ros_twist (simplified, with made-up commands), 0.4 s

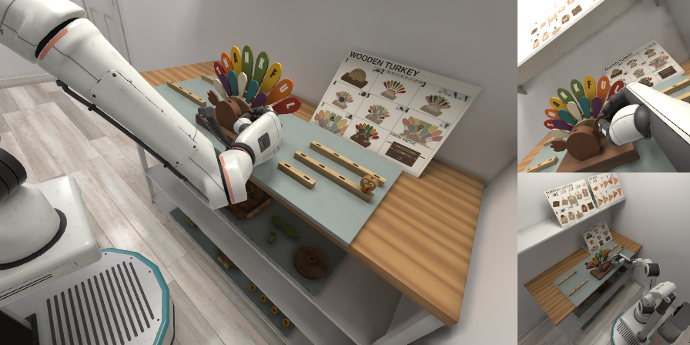R 615 -87 984, 30 90 -30, 94 -24 24, 0, tips 24 74 169, 30 94 179, 5 92 178, -14 57 94, -30 56 85. Base. Camera 245 -550 1297, 54 54 -65, 78 -62 12

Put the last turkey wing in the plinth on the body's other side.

twist: {linear: {x: -0.002, y: 0.026, z: -0.010}, angular: {x: 0.00, y: 0.00, z: 0.00}}
gripper: {position: 0.000}
thumb: {thumb_x: 0.000, thumb_y: 0.000, thumb_z: 0.000}
index: {index_x: 0.000, index_y: 0.000, index_z: 0.000}
middle: {middle_x: 0.000, middle_y: 0.000, middle_z: 0.000}
ring: {ring_x: 0.000, ring_y: 0.000, ring_z: 0.000}
little: {little_x: 0.000, little_y: 0.000, little_z: 0.000}
cmd_vel: {linear: {x: 0.000, y: 0.000}, angular: {z: 0.000}}
